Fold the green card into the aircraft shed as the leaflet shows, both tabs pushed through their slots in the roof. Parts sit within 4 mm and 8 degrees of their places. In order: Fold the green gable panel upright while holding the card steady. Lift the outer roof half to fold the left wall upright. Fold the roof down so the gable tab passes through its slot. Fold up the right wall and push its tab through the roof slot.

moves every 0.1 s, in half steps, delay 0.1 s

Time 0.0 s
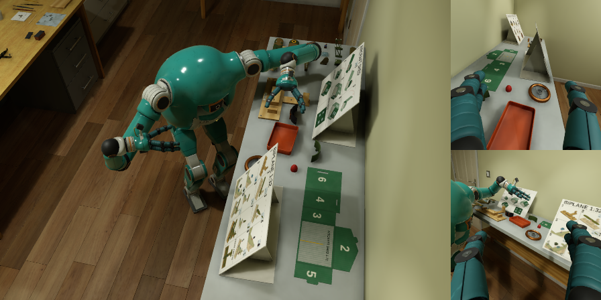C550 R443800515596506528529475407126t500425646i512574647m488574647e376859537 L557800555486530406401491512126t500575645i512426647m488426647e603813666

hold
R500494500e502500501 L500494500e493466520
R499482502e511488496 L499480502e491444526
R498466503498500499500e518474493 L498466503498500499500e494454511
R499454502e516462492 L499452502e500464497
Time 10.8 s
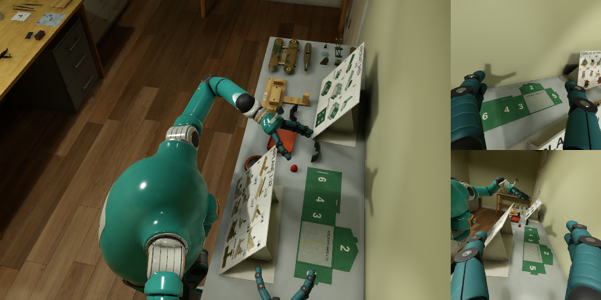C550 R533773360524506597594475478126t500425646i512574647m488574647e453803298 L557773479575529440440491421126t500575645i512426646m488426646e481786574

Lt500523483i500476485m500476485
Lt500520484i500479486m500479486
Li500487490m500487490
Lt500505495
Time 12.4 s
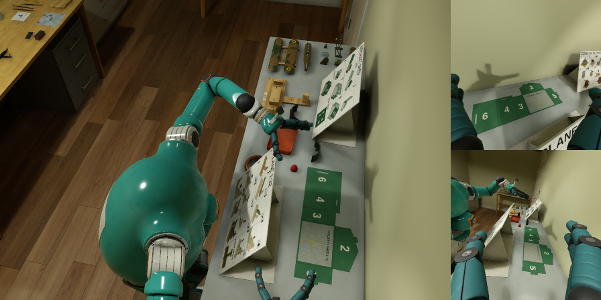C550 R533773360524506597594475478126t500425646i512574647m488574647e453803298 L557773479575529440440491421126t500602626i512398629m488398629e481786574

R520508520493506505500t500512500i500488500m500488500e520508502 L515506492507500509500
R534512534489510511500t500511500i500489500m500489500e530500502 L525510489510500515500
R547516548486514514500t500509499i500490499m500490499e532474498 L532514488514502520500
R557518559482518518500t500507500i500489500m500489500e531438492 L534516488516502520500
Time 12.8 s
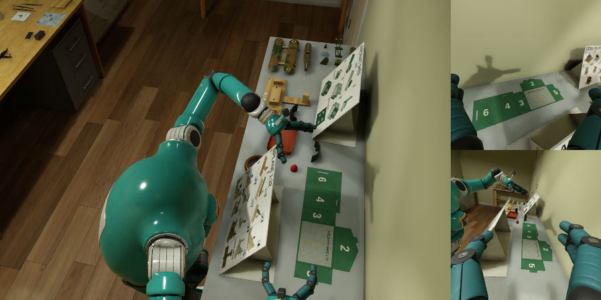C550 R541776368530515594594480473105t500438646i512560647m488560647e459802298 L562776476570542442440491420126t500602626i512398629m488398629e487777572

R563522564482518520500t500506500i500489500m500489500 L534518486516502520500
R558522557484516518500t500506500i500488500m500488500 L530516483514502520500
R553518549486516516500t500507500i500489497m500489497 L526512485512500518500
R547516544486516516500t500507500i500489493m500489493 L524512487512500516500
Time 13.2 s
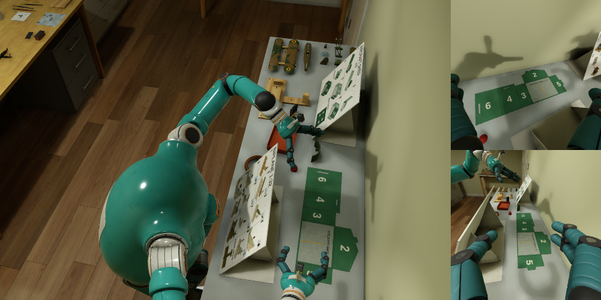C550 R552780379536530588593488466086t500445646i512548647m488548647e466788297 L568780473563556446440491420126t500602626i512398629m488398629e499778566

R544514539488514515500t500508499i500487486m500487486 L522512488512502516500
R544512537488512513500t500509498i500489487m500489487e562498517 L522512488511500513500
R544514539488510515500t500509494i500496493m500496493e576528521 L523512489511500513500
R549518546490512517500t500509490i500497496m500497496 L528514485512502518500
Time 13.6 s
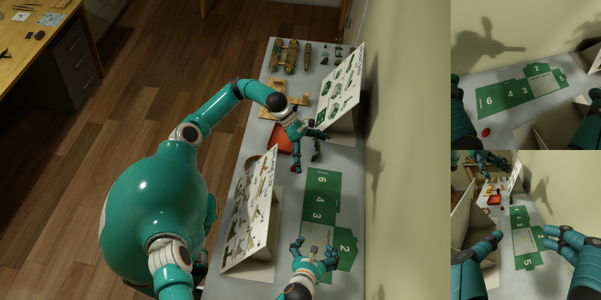C550 R562783389539542582591495459060t500455644i512532633m488532633e477778300 L572782470556567452441492420126t500602626i512398629m488398629e509778559

R553518549490512519500t500511486 L530516483514502520500
R540510539490510513500t500510494 L526510487512500516500
R525508525493506509500t500509500i500493497m500493497 L517510490509500511500
R511504511t500498502i500501500m500501500 L507504495
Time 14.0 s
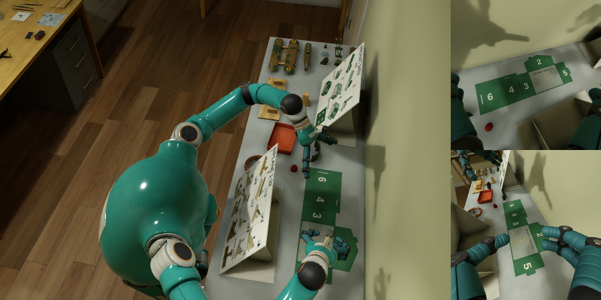C550 R572787398539553575588502452045t500468633i512530630m488530630e494780306 L578786467546578458441492420126t500602626i512398629m488398629e518776550

Rt500499496i500501501m500501501
Rt500500497i500500501m500500501
Rt500508497i500493498m500493498
Rt500499499i500501500m500501500 L502500500e496492504
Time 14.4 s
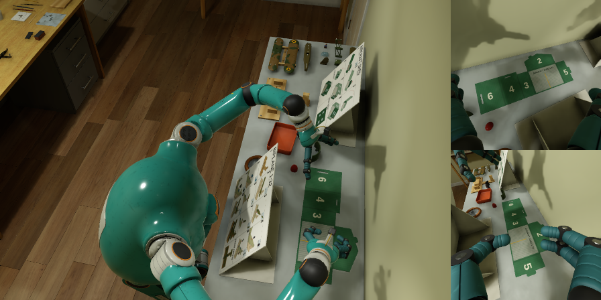C550 R573787399539554574588503452043t500469631i512529630m488529630e497781308 L578786467545579459441492420126t500602626i512398629m488398629e520776549

Rt500498499 Le489472509
Rt500496499 Le482456512
Rt500499499 Le478450514
R500498500 Le477446511
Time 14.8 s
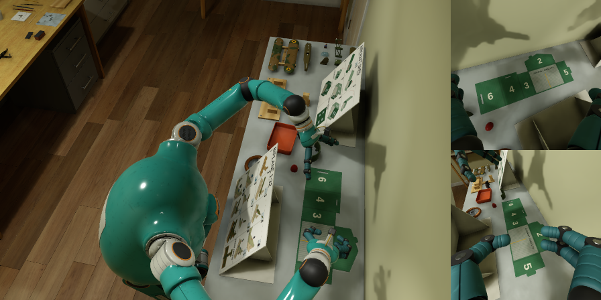C550 R573787399539554575588503452044t500468630i512530630m488530630e497781308 L578786467545579459441492420126t500602626i512398629m488398629e518771550

L500500500e479456510
Le479456508
Le481454504
Le479460504
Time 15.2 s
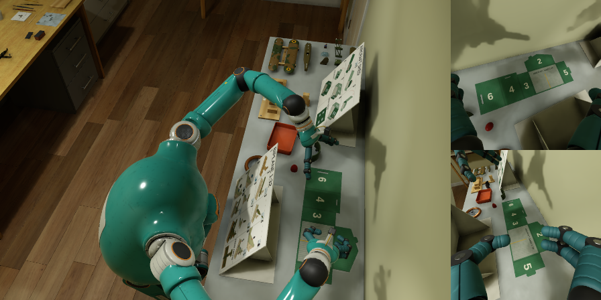C550 R573788399539554575588503452045t500469629i512530630m488530630e496780308 L578786467545579459441492420126t500602626i512398629m488398629e513760552

Re500500500 L500496500498500500500e482460500
Le480456498
Le480458498
Le483460494
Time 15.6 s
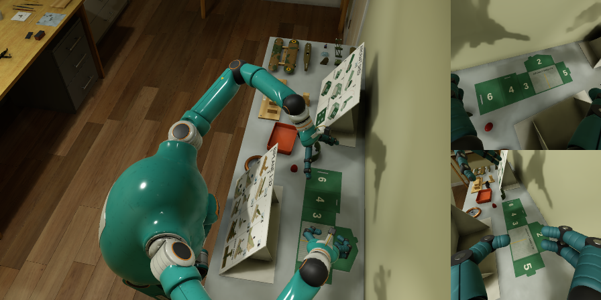C550 R573787399539554575588503452045t500469629i512530630m488530630e497781308 L578786467545579458441492420126t500602626i512398629m488398629e509751552

Le483462494
Le485468494
Le485464490
Le485464488
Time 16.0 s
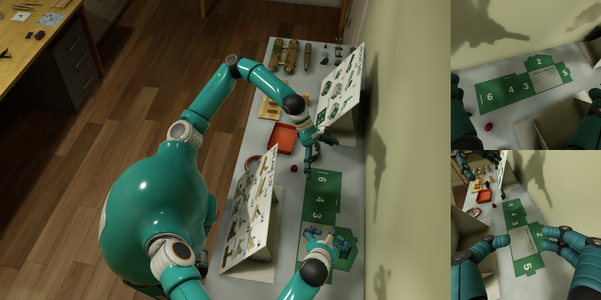C550 R573787399539554575588503452045t500469629i512530630m488530630e497781308 L578786467545579459441492420126t500602626i512398629m488398629e506743551

L500498498e485466488
Le486466486
hold
Le495488495
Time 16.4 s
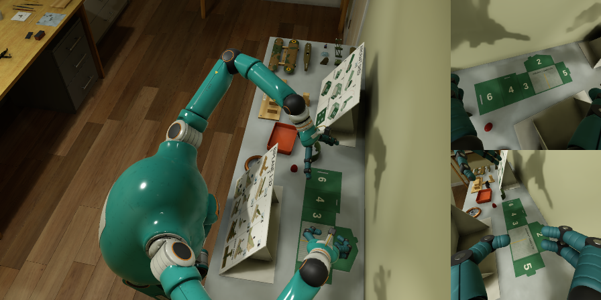C550 R573787399539554575588503452045t500469629i512530630m488530630e497781308 L578786467545579459441492420126t500602626i512398629m488398629e502735548

hold
hold
R508508501495502505500 L503508492502500502500
R516518504491502511500 L506520481507500505500
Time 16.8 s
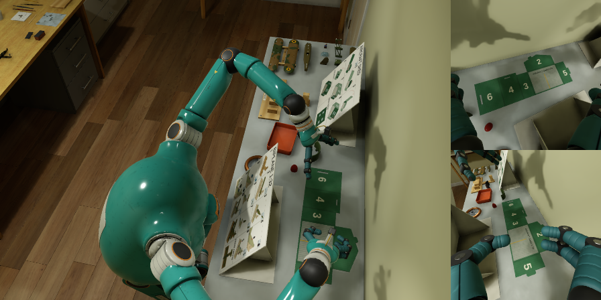C550 R573787399539555574587503452045t500469629i512530630m488530630e497781308 L578786467545579459441492420126t500602626i512398629m488398629e502734547

R525530507486500516500 L512540465513502512500
R533540508483500522500 L516558452518502516500
R537548510481498524500 L518572446520500516500
R537556510481498524500 L516580446520500514500e560502414
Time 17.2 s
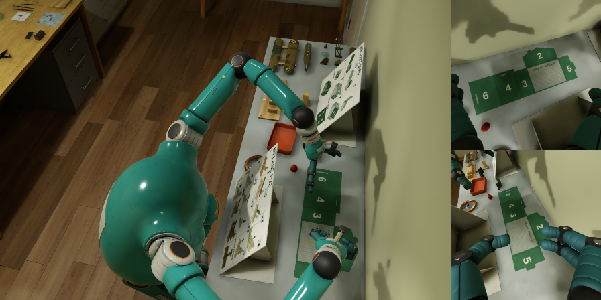C550 R579795400530567567586510451045t500469629i512530630m488530630e505781314 L581797458537587468441495420126t500602626i512398629m488398629e510733538

R535568512481498524500 L514584451518500514500e554510418
R535576512481498524500 L511586455514500514500e549520423
R533584512483498522500 L511592461513500512500
R527582511486498518500 L510590467511500507500
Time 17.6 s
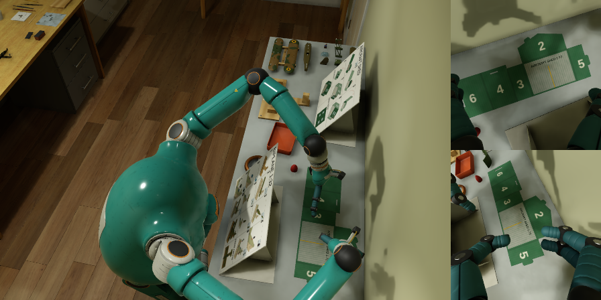C550 R586811403515580557585520451045t500469629i512530630m488530630e517783325 L583816448526594480441499419126t500602626i512398629m488398629e523735519

R519584508488498515500 L505588472509500505500
R515580508491500511500 L503582476505500505500
R511576505493500507500 L502576482504498504500
R509568505496500504500 L502572486504500502500
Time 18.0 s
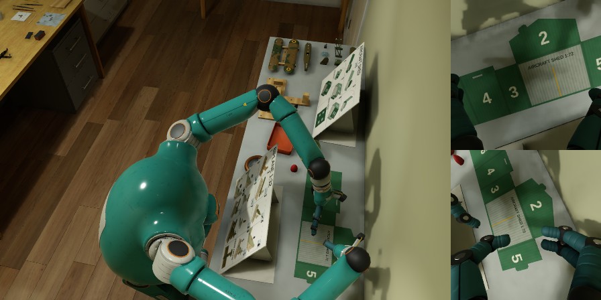C550 R590829405505586551583525450045t500469629i512530630m488530630e523789334 L584835443522597486441501419126t500602626i512398629m488398629e531744508

R505552505498500504500 L499554490e513522471
R502532502 L501536494502500500500e506512481
R500514500 L500514498
hold
